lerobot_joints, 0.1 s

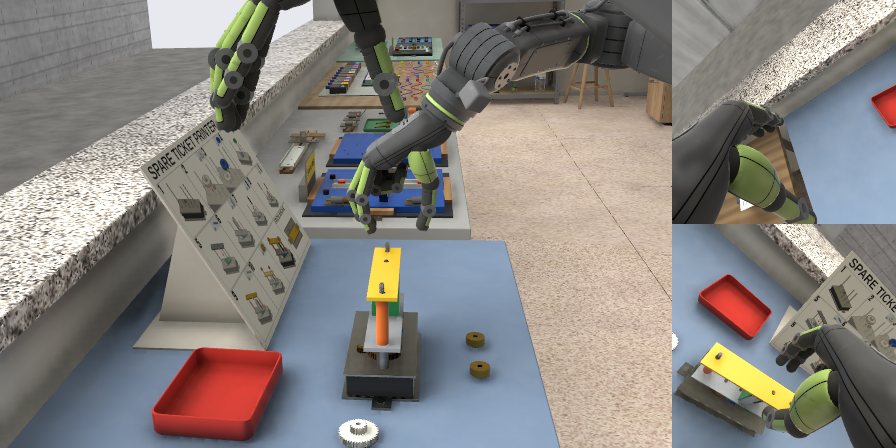R joints 112 67 -108 118 68 -67 58, 485 -285 200, 0 0 -100, 100 -3 0, 49, tips 15 15 124, 23 78 126, 6 79 126, -10 40 66, -22 39 60. L joints 112 20 -74 79 -106 98 -124, 551 67 410, 0 0 -100, -100 0 0, 96, tips 15 12 123, 21 -106 124, 4 -106 125, -13 -107 122, -28 -104 102. Torso joints 415. Base. Camera 503 619 513, 6 -94 -33, -100 -5 -3
{"right_j1.pos": 112.3, "right_j2.pos": 67.5, "right_j3.pos": -107.7, "right_j4.pos": 118.1, "right_j5.pos": 68.2, "right_j6.pos": -66.5, "right_j7.pos": 57.5, "right_grip.pos": 51, "right_thumb_x.pos": 14.6, "right_thumb_y.pos": 14.8, "right_thumb_z.pos": 124.2, "right_index_x.pos": 23.4, "right_index_y.pos": 78.2, "right_index_z.pos": 125.8, "right_middle_x.pos": 5.9, "right_middle_y.pos": 78.7, "right_middle_z.pos": 125.6, "right_ring_x.pos": -10.0, "right_ring_y.pos": 40.1, "right_ring_z.pos": 65.8, "right_little_x.pos": -21.7, "right_little_y.pos": 39.1, "right_little_z.pos": 59.7, "left_j1.pos": 111.7, "left_j2.pos": 20.5, "left_j3.pos": -73.6, "left_j4.pos": 79.3, "left_j5.pos": -106.3, "left_j6.pos": 97.8, "left_j7.pos": -124.4, "left_grip.pos": 100, "left_thumb_x.pos": 15.1, "left_thumb_y.pos": 12.0, "left_thumb_z.pos": 123.1, "left_index_x.pos": 21.1, "left_index_y.pos": -105.6, "left_index_z.pos": 124.2, "left_middle_x.pos": 4.0, "left_middle_y.pos": -106.2, "left_middle_z.pos": 125.3, "left_ring_x.pos": -12.6, "left_ring_y.pos": -106.9, "left_ring_z.pos": 121.5, "left_little_x.pos": -28.2, "left_little_y.pos": -104.4, "left_little_z.pos": 102.2, "t1.pos": 415.2, "forward.pos": 0.0, "left.pos": 0.0, "turn_left.pos": 0.0}

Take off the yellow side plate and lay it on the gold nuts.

{"right_j1.pos": 110.1, "right_j2.pos": 64.5, "right_j3.pos": -107.9, "right_j4.pos": 115.5, "right_j5.pos": 66.2, "right_j6.pos": -65.8, "right_j7.pos": 60.3, "right_grip.pos": 51, "right_thumb_x.pos": 14.7, "right_thumb_y.pos": 14.9, "right_thumb_z.pos": 124.2, "right_index_x.pos": 23.5, "right_index_y.pos": 78.5, "right_index_z.pos": 125.8, "right_middle_x.pos": 5.8, "right_middle_y.pos": 79.3, "right_middle_z.pos": 125.5, "right_ring_x.pos": -10.1, "right_ring_y.pos": 40.1, "right_ring_z.pos": 65.8, "right_little_x.pos": -21.5, "right_little_y.pos": 39.1, "right_little_z.pos": 59.7, "left_j1.pos": 111.7, "left_j2.pos": 20.4, "left_j3.pos": -73.6, "left_j4.pos": 79.3, "left_j5.pos": -106.3, "left_j6.pos": 97.8, "left_j7.pos": -124.3, "left_grip.pos": 100, "left_thumb_x.pos": 15.0, "left_thumb_y.pos": 12.0, "left_thumb_z.pos": 123.1, "left_index_x.pos": 21.1, "left_index_y.pos": -105.6, "left_index_z.pos": 124.2, "left_middle_x.pos": 4.0, "left_middle_y.pos": -106.2, "left_middle_z.pos": 125.3, "left_ring_x.pos": -12.6, "left_ring_y.pos": -106.9, "left_ring_z.pos": 121.5, "left_little_x.pos": -28.2, "left_little_y.pos": -104.4, "left_little_z.pos": 102.2, "t1.pos": 415.1, "forward.pos": -0.1, "left.pos": 0.0, "turn_left.pos": 0.0}
